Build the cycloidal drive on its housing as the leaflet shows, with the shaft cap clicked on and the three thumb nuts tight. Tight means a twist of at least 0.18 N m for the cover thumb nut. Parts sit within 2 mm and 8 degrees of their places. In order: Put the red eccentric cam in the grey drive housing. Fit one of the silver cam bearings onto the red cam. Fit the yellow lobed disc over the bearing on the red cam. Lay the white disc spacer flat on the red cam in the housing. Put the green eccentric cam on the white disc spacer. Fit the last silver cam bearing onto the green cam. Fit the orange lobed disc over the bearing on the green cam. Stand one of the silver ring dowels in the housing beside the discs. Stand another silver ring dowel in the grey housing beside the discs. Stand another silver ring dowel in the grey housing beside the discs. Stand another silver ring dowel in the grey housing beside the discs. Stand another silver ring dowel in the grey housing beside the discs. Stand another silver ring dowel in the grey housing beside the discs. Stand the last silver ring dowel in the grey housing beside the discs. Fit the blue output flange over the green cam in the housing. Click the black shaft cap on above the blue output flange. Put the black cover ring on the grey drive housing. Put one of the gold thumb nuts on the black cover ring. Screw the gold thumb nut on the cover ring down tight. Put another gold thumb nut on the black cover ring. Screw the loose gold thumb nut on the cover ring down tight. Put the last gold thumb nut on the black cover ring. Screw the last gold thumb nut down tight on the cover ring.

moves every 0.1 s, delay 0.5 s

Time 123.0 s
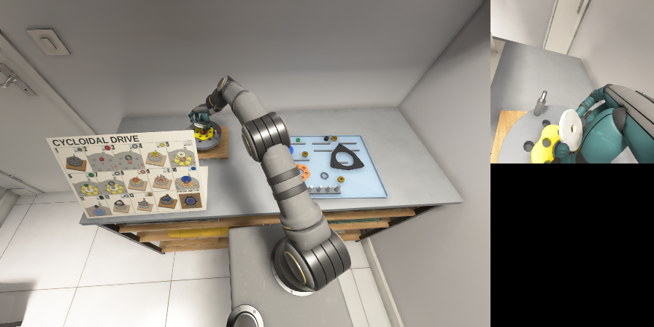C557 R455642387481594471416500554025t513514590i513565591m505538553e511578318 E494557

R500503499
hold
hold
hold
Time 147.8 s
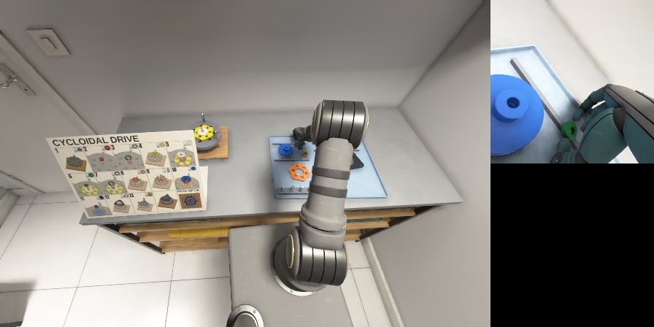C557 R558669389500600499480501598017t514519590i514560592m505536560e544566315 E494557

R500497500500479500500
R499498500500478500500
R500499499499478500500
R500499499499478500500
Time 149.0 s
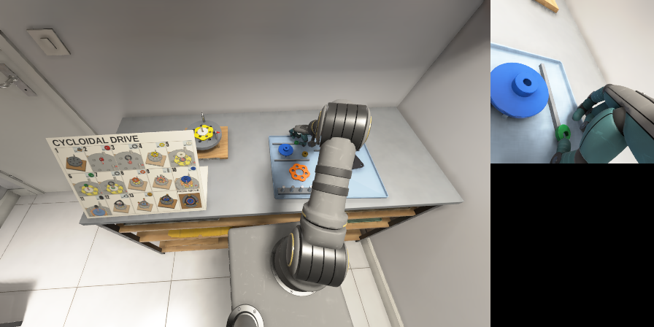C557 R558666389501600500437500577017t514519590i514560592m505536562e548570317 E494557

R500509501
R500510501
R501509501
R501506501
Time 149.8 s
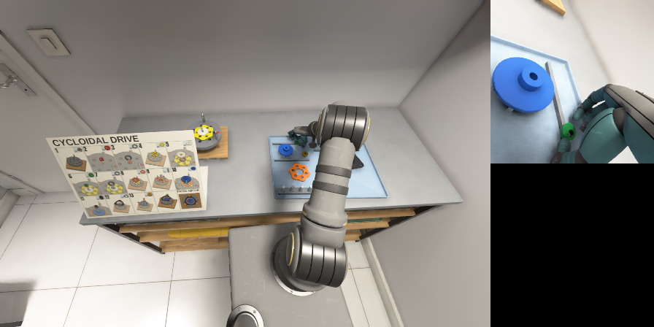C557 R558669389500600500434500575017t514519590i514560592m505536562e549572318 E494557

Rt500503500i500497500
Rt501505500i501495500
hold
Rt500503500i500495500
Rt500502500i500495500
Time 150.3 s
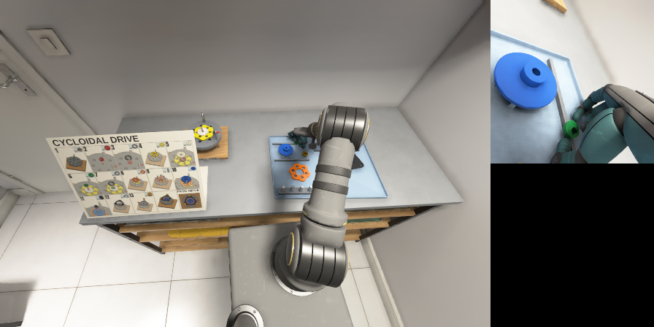C557 R558670389500600500434500575017t514519590i514560592m505536562e549573319 E494557

Ri501495500
Rt499498500i500499500
Rt500501499i500498499m500500499
Rt500503498i500497498m500500497
R500499500
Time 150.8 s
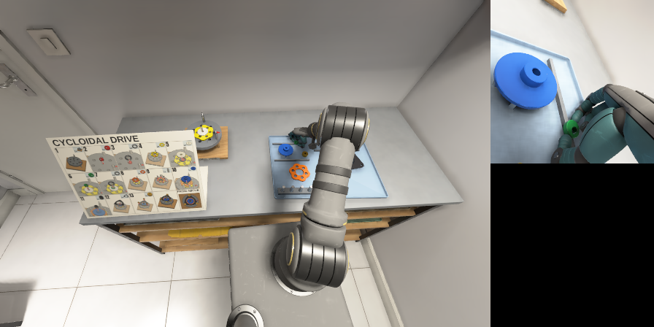C557 R558670389500600500434500575010t515523590i515555592m505536562e549573319 E494557

R500497500t501505499i501495498m500500497
R498491500m500500497
R493485500500501501500
R480481501500502501500m500500497
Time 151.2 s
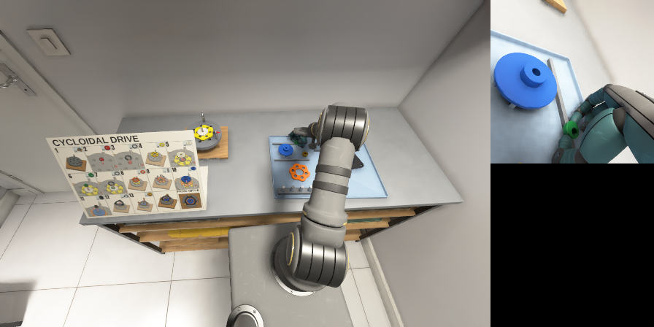C557 R558670389500600500434500575010t514522591i515553592m505536562e549573319 E494557

R464479502500503500500e478482490
R448478502500505500500e471479487
R439477502500506500500m500500498e467478485
R434476502500507500500
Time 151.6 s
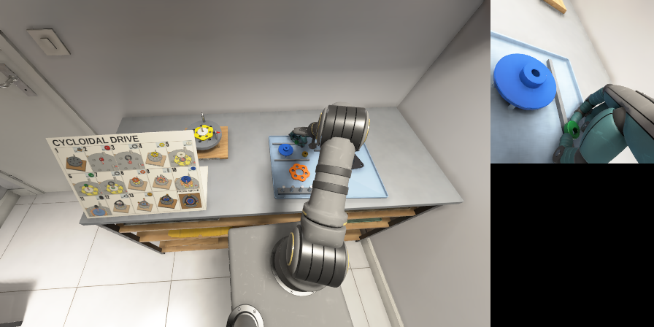C557 R558670389500600500434500575008t515524590i515552591m505537558e549572319 E494557

R432476502500506500500
R431476502500506500500t500504498m500501499
R431476502500506500500
R432475503500507500500
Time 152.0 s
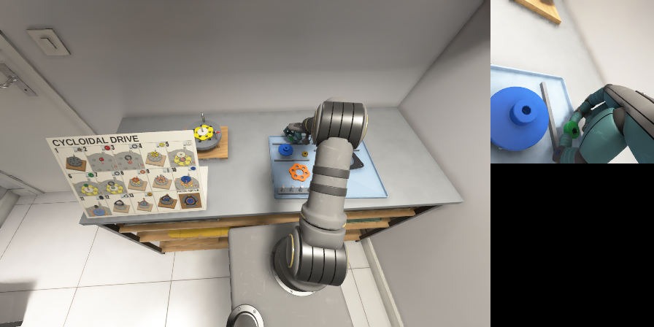C557 R548663389500600500436500577008t515524591i515552591m505537555e544567316 E494557

R432475503500507500500
R432475503500507501500
R432475502500506501500
R432476502500506501500
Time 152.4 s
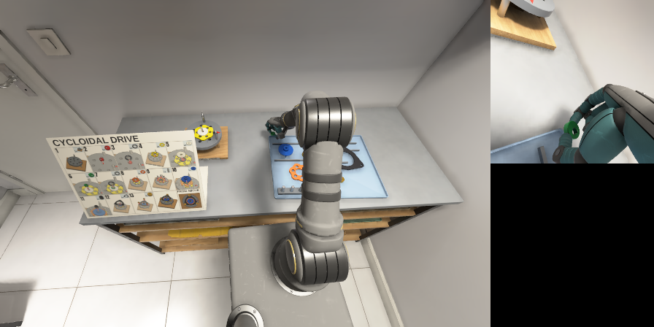C557 R527656390500600500442500581008t515524591i515552591m505537554e534561310 E494557

R432478501500506500500
R431480500500506500500e456512486
R431483499500505500500
R433487497
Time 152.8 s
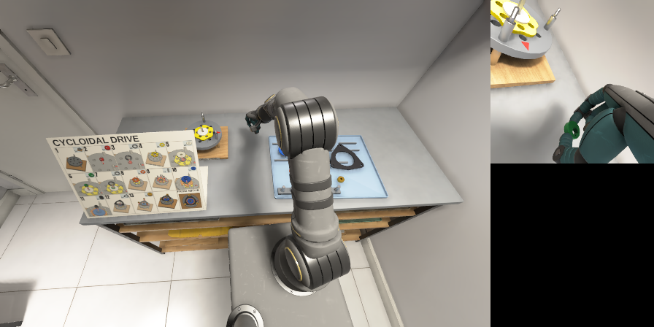C557 R505648391500600500448500586008t515525590i515552591m505538553e523558305 E494557

R438492496
R448499495
R459504495
R475509497
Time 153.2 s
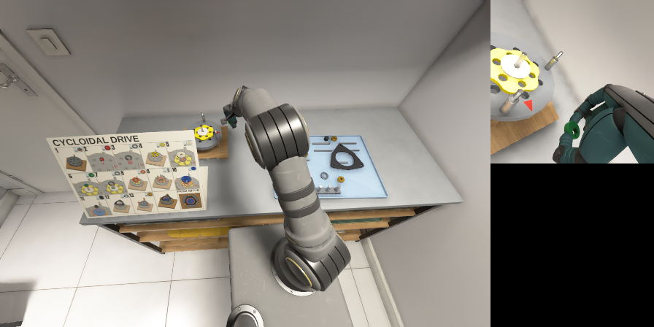C557 R483641392500600500454500589008t515525590i515552591m505538553e511560301 E494557

R488511498
R497509500
hold
hold
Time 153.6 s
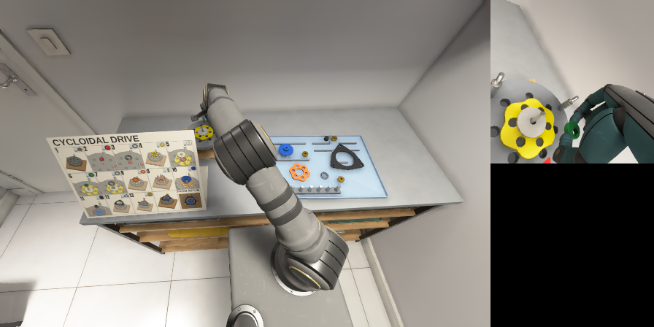C557 R462638391500600499456500590008t515525590i515552591m505538553e500565298 E494557

hold
hold
hold
hold
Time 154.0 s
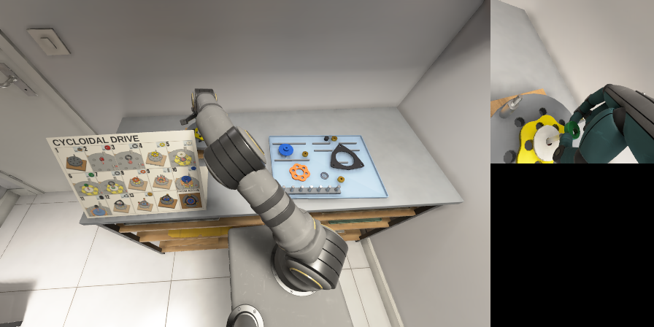C557 R456641390500600500456500590008t515525590i515552591m505538553e496569298 E494557

R502499500
R503499500
hold
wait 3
R500501500501502500500
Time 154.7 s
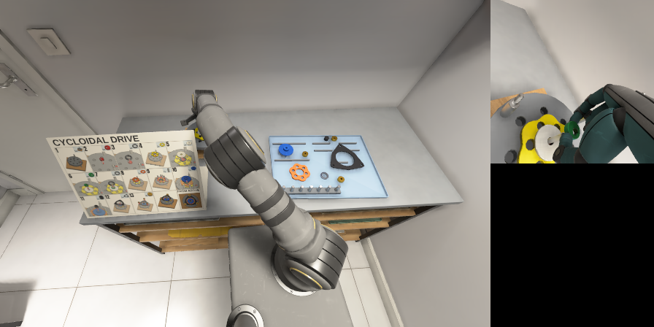C557 R456641390500600500456500590008t515525590i515552591m505538553e496569298 E494557

R500503500503503499500
R499505499505505498500
R498506499505504497500
R499507499504504498500
R499507500503503498500
R500507500
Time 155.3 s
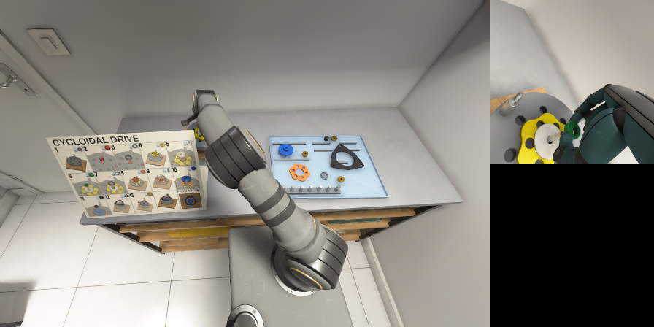C557 R456641390500600500457500590008t515525590i515552591m505538553e496568298 E494557

R501506500
R501505500
R501504500
hold
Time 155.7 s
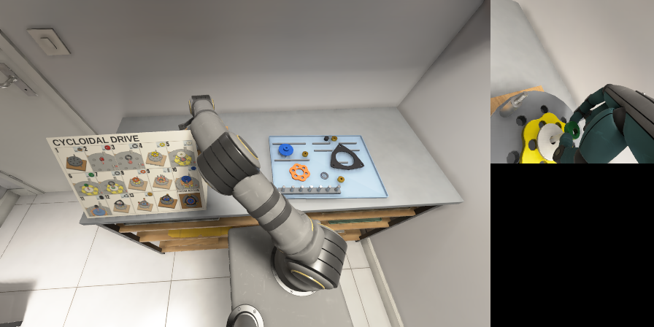C557 R456643390502600505461496592008t515525590i515552591m505538553e493570296 E494557

hold
hold
R501500500500500501500
R502502500498500507500t501503499i500496499
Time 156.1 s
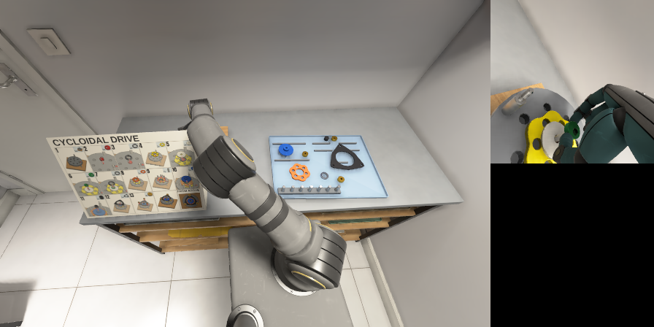C557 R456646390503600506462495593008t515525590i515552591m505538553e492571295 E494557

R502504501495499514500t501502499i500497499
R503505501493499520500m500500501
R502506501492499522500m500500502
R502505500494499519500
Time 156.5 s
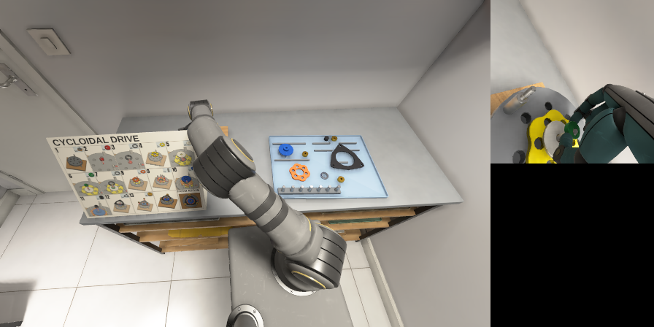C557 R455646390503600506462495593008t515525590i515552591m505538553e492571295 E494557

R501505500495499514500t500501499
R501505500497499510500m500499501
R501505500m500499501e510501509
R501505500
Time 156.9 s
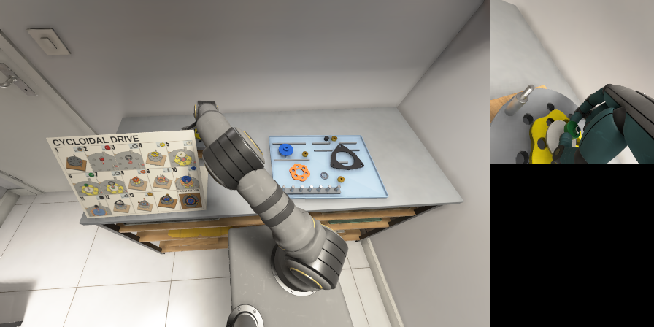C557 R455648390492600502462495593008t515525590i515552592m505538553e497569299 E494557

Rt500501500m500500501
hold
hold
Ri501498499
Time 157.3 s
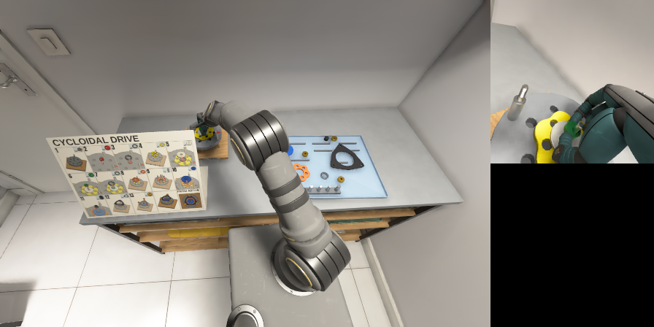C557 R455649389474597496463494593008t516525590i515552592m505537555e507567306 E494557

Rt500501500i500499500
Rt500499500i500501500
Rt500498500
Rt500497500i500502499
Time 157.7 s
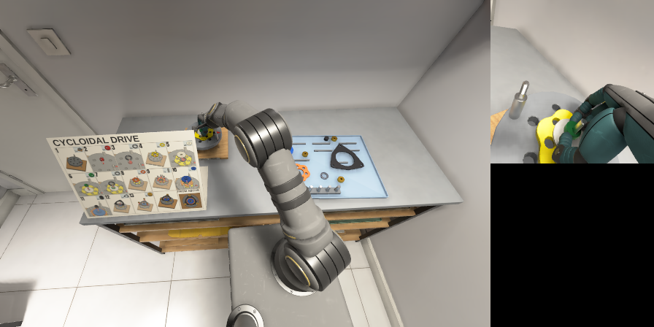C557 R455651389472596496463493592007t516525590i515552592m505537556e508567308 E494557

Rt500497501i500502500
Rt499495502i499504500
Rt499495501
Rt499495500
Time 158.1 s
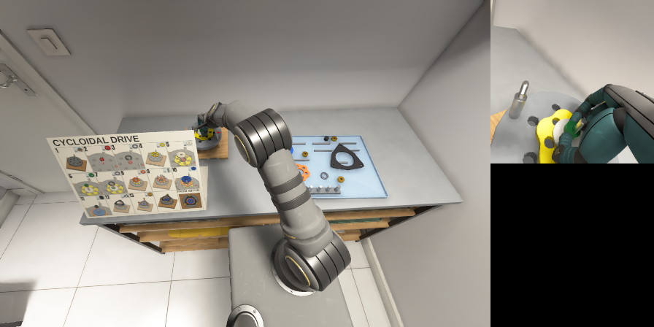C557 R455651389472596495463493593008t516525590i515553592m505537557e508567308 E494557

hold
Rt499497500
R501493501
R501484501
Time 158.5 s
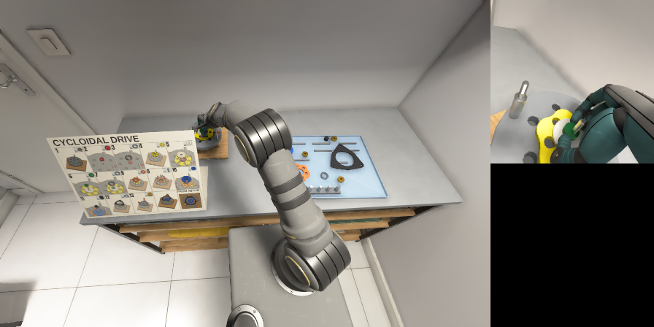C557 R455651389472596496463493593012t516522590i515556592m505537557e508567308 E494557

R504468501
R509459500t500503500i500501499m500500502
R529461502m500500504
R548473502i500501500m500500504
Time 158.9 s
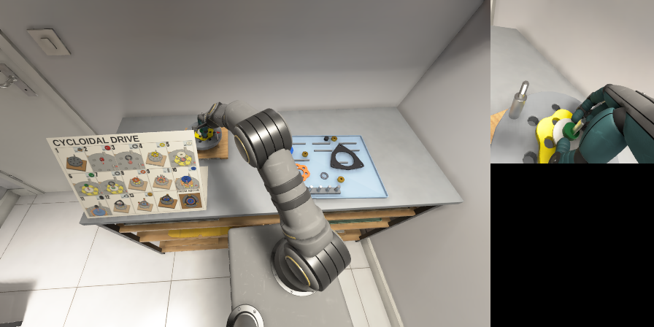C557 R455651389472596495463493593017t515518590i514558592m505537557e508567308 E494557

R565488501m500500504
R571499496499500500500
R572507489e534484493
R571512483499500499500
